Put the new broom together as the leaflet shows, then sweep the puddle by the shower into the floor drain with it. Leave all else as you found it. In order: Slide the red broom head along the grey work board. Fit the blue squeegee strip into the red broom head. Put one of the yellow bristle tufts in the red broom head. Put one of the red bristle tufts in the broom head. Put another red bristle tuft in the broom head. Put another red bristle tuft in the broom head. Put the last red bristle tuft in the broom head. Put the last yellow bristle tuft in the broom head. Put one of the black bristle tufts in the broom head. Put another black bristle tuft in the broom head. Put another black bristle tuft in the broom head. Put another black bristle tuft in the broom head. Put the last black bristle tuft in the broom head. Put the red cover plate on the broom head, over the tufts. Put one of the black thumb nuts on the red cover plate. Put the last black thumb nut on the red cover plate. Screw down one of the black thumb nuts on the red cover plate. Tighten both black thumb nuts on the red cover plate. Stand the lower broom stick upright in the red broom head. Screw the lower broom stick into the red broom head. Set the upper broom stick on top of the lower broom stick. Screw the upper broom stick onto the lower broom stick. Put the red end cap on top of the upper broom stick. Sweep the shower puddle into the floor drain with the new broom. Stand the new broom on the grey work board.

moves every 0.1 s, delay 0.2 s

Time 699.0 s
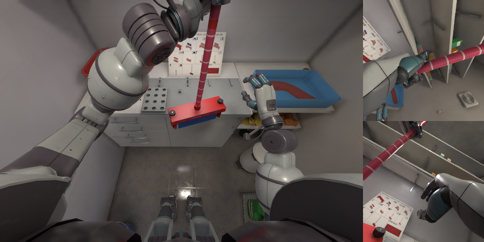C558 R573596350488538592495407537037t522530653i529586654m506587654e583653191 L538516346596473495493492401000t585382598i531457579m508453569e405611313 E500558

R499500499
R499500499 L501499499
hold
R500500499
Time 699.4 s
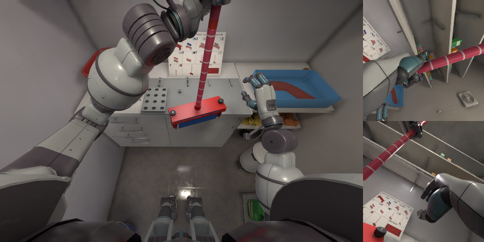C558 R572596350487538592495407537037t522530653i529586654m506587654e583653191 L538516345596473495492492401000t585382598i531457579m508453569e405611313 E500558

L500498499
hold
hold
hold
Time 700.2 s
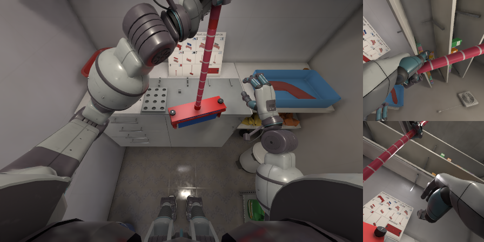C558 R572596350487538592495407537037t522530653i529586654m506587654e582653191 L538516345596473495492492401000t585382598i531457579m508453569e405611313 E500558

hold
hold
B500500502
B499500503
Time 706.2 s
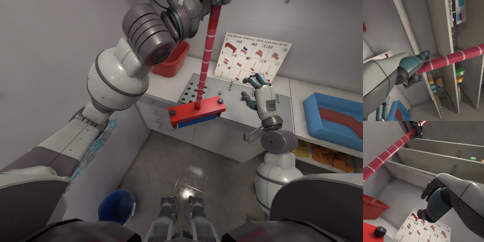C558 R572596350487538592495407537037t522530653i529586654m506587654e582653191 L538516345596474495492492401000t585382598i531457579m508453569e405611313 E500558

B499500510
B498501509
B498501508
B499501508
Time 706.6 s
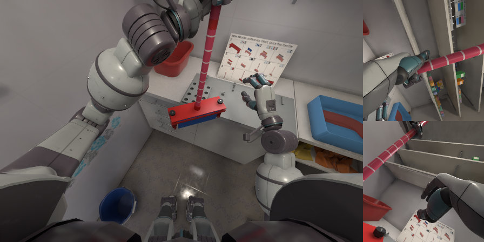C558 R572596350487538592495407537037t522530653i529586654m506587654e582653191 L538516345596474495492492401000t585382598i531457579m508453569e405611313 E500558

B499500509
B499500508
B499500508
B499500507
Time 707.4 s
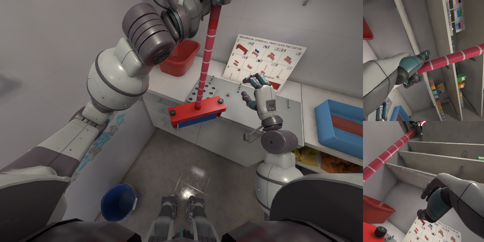C558 R572596350487538592495407537037t522530653i529586654m506587654e583653191 L538516345596473495492492401000t585382598i531457579m508453569e405611313 E500558

B499500505
B499500504
B500500503
B500500502
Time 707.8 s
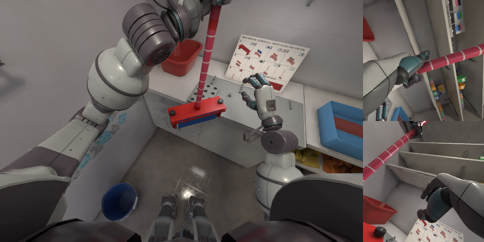C558 R572596350487538592495407537037t522530653i529586654m506587654e583653191 L538516345596473495492492401000t585382598i531457579m508453569e405611313 E500558

B500500502
hold
hold
B500500501
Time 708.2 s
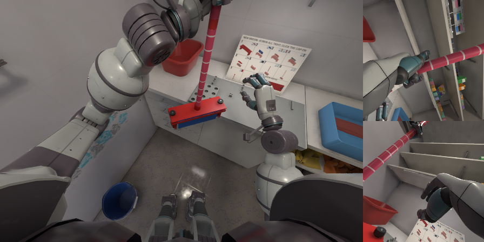C558 R572596350487538592495407537037t522530653i529586654m506587654e582653191 L538516345596474495492492401000t585382598i531457579m508453569e405611313 E500558

B499500502
B499500504
B499500505
B499500507
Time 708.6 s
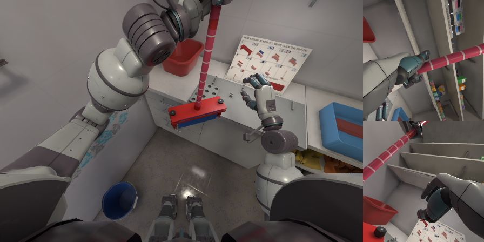C558 R572596350487538592495407537037t522530653i529586654m506587654e582653191 L538516345596473495492492401000t585382598i531457579m508453569e405611313 E500558

B499501509
B499501511
B498501512
B498500513
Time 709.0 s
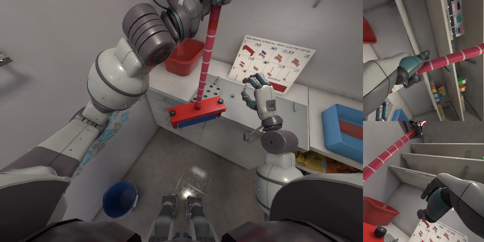C558 R572596350487538592495407537037t522530653i529586654m506587654e582653191 L538516345596473495492492401000t585382598i531457579m508453569e405611313 E500558

B498500515
B498501516
B497501517
B497501517
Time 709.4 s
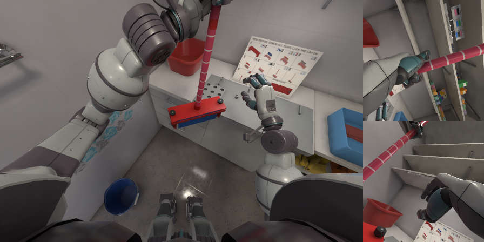C558 R572596350487538592495407537037t522530653i529586654m506587654e583653191 L538516345596473495492492401000t585382598i531457579m508453569e405611313 E500558

B497501518
B497501518
B497501519
B497501519
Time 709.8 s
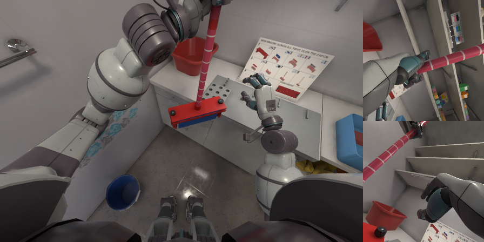C558 R572596350487538592495407537037t522530653i529586654m506587654e583653191 L538516345596473495492492401000t585382598i531457579m508453569e405611313 E500558

B497501519
B497500518
B497500518
B497501518
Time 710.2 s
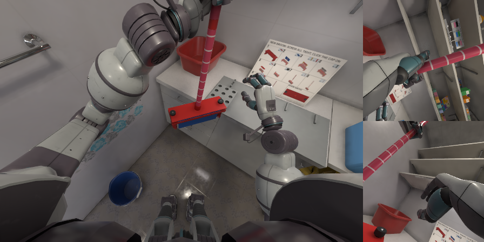C558 R572596350487538592495407537037t522530653i529586654m506587654e582653191 L538516345596473495492492401000t585382598i531457579m508453569e405611313 E500558

B498501517
B498501515
B498501514
B498501513
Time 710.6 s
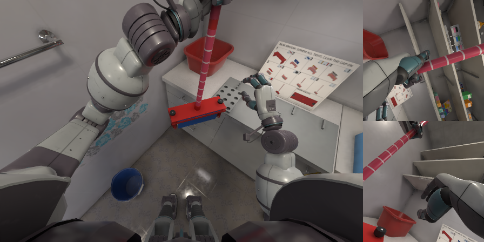C558 R572596350487538592495407537037t522530653i529586654m506587654e582653191 L538516345596474495492492401000t585382598i531457579m508453569e405611313 E500558

B498500512
B498500511
B498500509
B499500507
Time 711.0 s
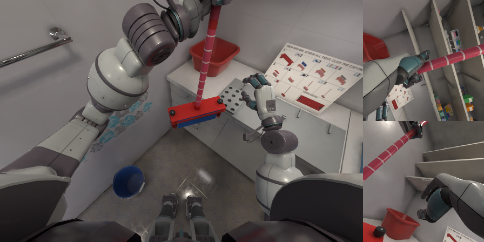C558 R572596350488538592495407537037t522530653i529586654m506587654e582653191 L538516345596474495492492401000t585382598i531457579m508453569e405611313 E500558

B499500505
B500501504
hold
hold
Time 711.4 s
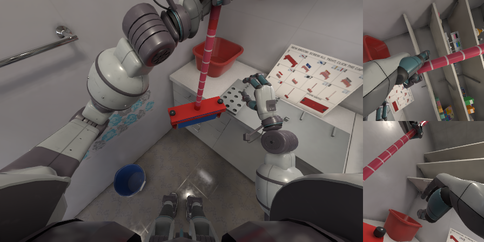C558 R572596350487538592495407537037t522530653i529586654m506587654e582653191 L538516345596474495492492401000t585382598i531457579m508453569e405611313 E500558

hold
B500500501
B499500502
B499500503
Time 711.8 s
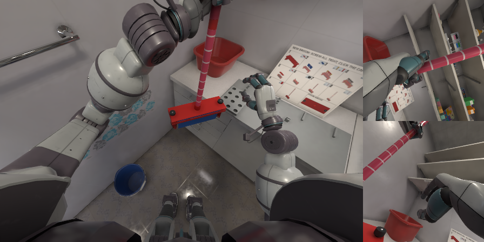C558 R572596350487538592495407537037t522530653i529586654m506587654e583653191 L538516345596473495492492401000t585382598i531457579m508453569e405611313 E500558

B499500504
B500500504
B500500504
B499500505
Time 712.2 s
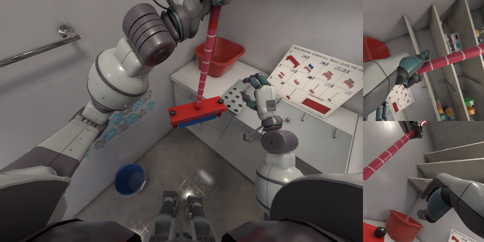C558 R572596350487538592495407537037t522530653i529586654m506587654e583653191 L538516345596473495492492401000t585382598i531457579m508453569e405611313 E500558

B499500506
B499500506
B499500506
B499501507
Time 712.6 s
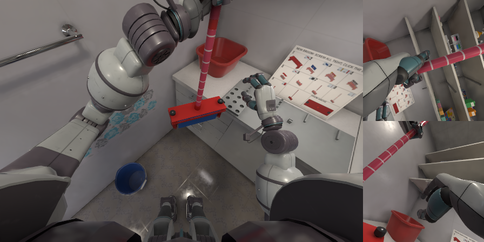C558 R572596350487538592495407537037t522530653i529586654m506587654e582653191 L538516345596473495492492401000t585382598i531457579m508453569e405611313 E500558

B499501508
B499500508
B498500508
B498500509
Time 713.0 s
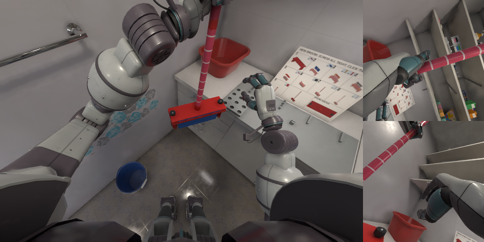C558 R572596350487538592495407537037t522530653i529586654m506587654e583653191 L538516345596473495492492401000t585382598i531457579m508453569e405611312 E500558

B499501509
B499501509
B499501509
B498500510
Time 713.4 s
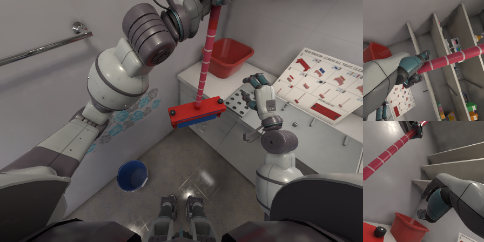C558 R572596350487538592495407537037t522530653i529586654m506587654e582653191 L538516345596474495492492401000t585382598i531457579m508453569e405611313 E500558

B498500510
B498500510
B499500509
B499500509
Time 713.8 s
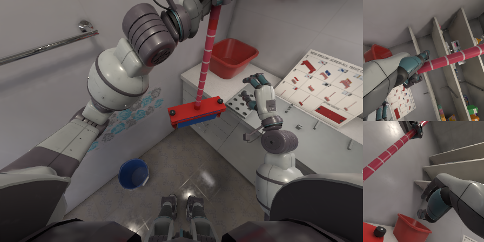C558 R572596350487538592495407537037t522530653i529586654m506587654e583653191 L538516345596473495492492401000t585382598i531457579m508453569e405611313 E500558

B499501509
B498501510
B498501510
B499500509
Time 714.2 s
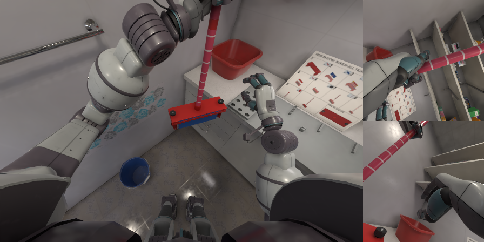C558 R572596350487538592495407537037t522530653i529586654m506587654e582653191 L538516345596473495492491401000t585382598i531457579m508453569e405611313 E500558

B499500509
B499500508
B499501508
B499501508
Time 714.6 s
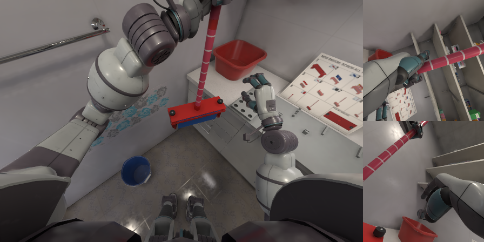C558 R572596350487538592495407537037t522530653i529586654m506587654e583653191 L538516345596474495492492401000t585382598i531457579m508453569e405611313 E500558

B498500508
B498500507
B499500506
B500500506
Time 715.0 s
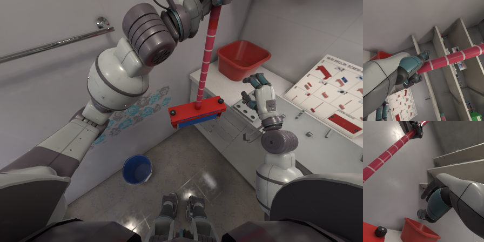C558 R572596350488538592495407537037t522530653i529586654m506587654e583653191 L538516345596473495492492401000t585382598i531457579m508453569e405611312 E500558

B499500506
B499501505
B499501504
B500500504
